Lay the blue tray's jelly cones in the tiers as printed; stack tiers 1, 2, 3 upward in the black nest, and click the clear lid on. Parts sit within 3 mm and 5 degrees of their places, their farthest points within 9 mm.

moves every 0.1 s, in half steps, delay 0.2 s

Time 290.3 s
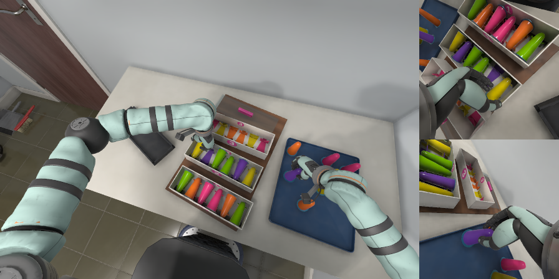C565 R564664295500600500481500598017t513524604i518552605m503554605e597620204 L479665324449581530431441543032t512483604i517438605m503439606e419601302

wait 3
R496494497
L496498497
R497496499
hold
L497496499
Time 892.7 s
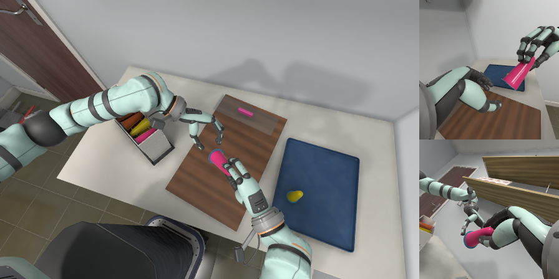C565 R502608282455554572486417553017t513525604i518554605m503555605e504641182 L490622307523579443405506470034t513484604i518437606m504437605e387606308

R474482507501490490500 L466540546497518485500
R482488505 L475528531498514489500
R488492503502496496500 L485516517500508496500
L493504507
L497498502502500499500
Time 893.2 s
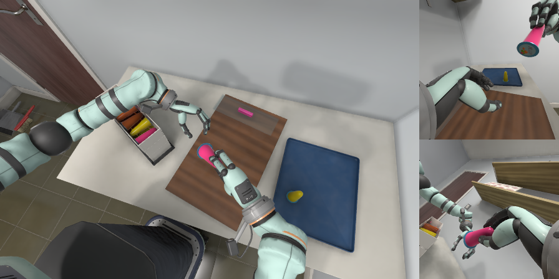C565 R496605285454557569475418551017t513525604i518554605m503555605e507639186 L481633319523573436403518485034t513484604i518437606m504437605e388610306

hold
R497496499 L496498498500500500500
hold
hold
R494500506500500496500 L501488497499500503500t500502500i500498500m500498500
R491506515499502491500 L506476494499500506500
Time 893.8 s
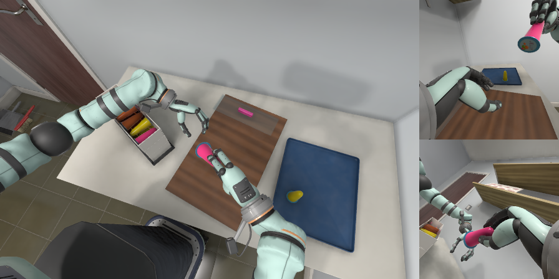C565 R495604285454557569474418551017t513525604i518554605m503555605e507639187 L481634320523574436403518486034t513484604i518437606m504437605e388610306

R489512531501504483500e493504530 L512460492498498511500
R483518544501504476500e492504543 L517446489495498515500
R478524555501504468500 L519436485493498519500
R477528560500504467500 L521434481492498522500
R479522549501504473500 L521452477495498518500
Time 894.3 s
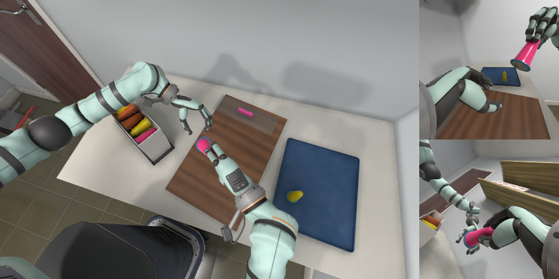C565 R493609293465563569463422551017t513525604i518554605m503555605e506640195 L484624318516574434402508485038t513486604i518436606m503435605e392601308

R486514533501504480500 L515474471496498512500
R490506518501502487500 L508490476498500508500
R494502509 L502500482
R497498502501500497500 L500502488
R497496499
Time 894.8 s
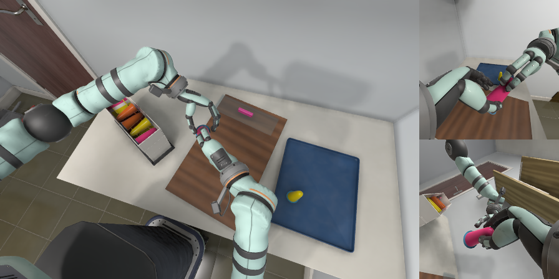C565 R490614304479567571450430552017t513525604i518554605m503555605e505640202 L489616313507573432402494483038t513486604i518436606m503435605e397595309

L496498498
hold
hold
hold
L498498497t500495500i500506500m500505500
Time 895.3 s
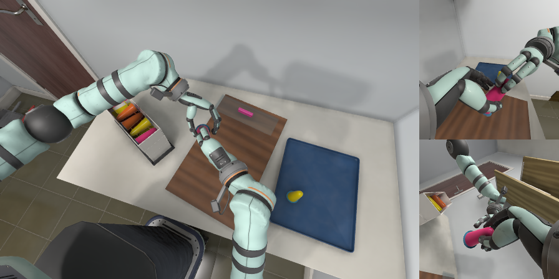C565 R490614304480568571450431552017t513525604i518554605m503555605e505640202 L489617312507573432402494484038t513486604i518436606m503435605e396596309

hold
L496498498t500495500i500506500m500505500
L496498498t500496500i500505500m500505500
Lt500496500m500505500
Lt500501500i500502500m499500500
Rt501508498i500494499m500497499 Lt500496499i499504499m500500499
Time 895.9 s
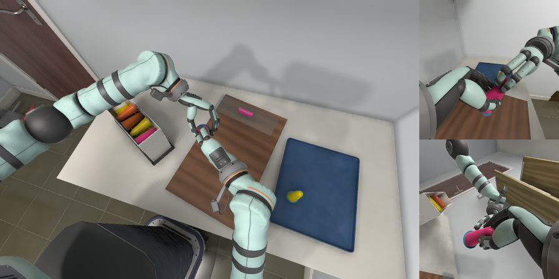C565 R490614304480568571450431552017t513525604i518554605m503555605e505640202 L489618311507573432402494484026t513481605i518443606m504442605e396596309

Rt500503500i500498500m500499500 Lt501491498i499506498m500501499
Rt500499500i500501500m500501500 L496494498t501487497i499508498m501503499
R497494499t500499500m500502500 Lt501489497
Rt500498500i500502500m500502500 Lt501489498i500509498m500504499
Rt500498500i500503500m500503500 Lm500505499
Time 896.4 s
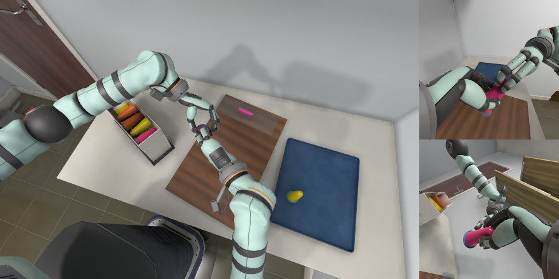C565 R490614304480568571450431552020t513523604i518556605m503556605e505640202 L489617311507573432402494483023t513479604i517444606m504442605e396596309

Rt500494500i500506500m500506500
R498494494t500492500i500507500m500507500 Lt501488497
R501488487
R504478476i499503500 L496498500
R507470467e515492486 L489498505503504501500
